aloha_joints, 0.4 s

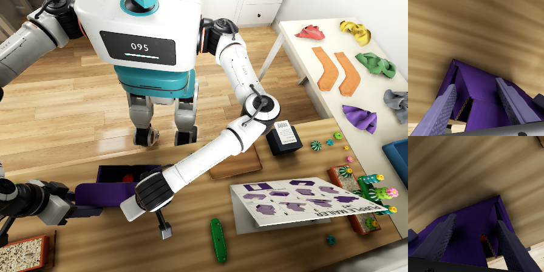R joints 88 28 -82 69 98 -88 68, 566 -127 173, -3 25 -97, -46 -86 -21, 70. L joints 97 20 -97 73 -74 75 -90, 551 39 174, 3 -25 -97, 63 -75 21, 70. Torso joints 316. Base. Camera 589 163 819, -41 8 -91, -5 99 11
[1.694, 0.355, -1.696, 1.281, -1.297, 1.308, -1.568, 0.55, 1.535, 0.490, -1.430, 1.201, 1.708, -1.530, 1.183, 0.55, 0.316, 0.000, 0.000, 0.000]

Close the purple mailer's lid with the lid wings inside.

[1.677, 0.411, -1.710, 1.443, -1.340, 1.245, -1.529, 0.55, 1.505, 0.577, -1.448, 1.375, 1.708, -1.476, 1.200, 0.55, 0.317, 0.000, 0.000, 0.000]
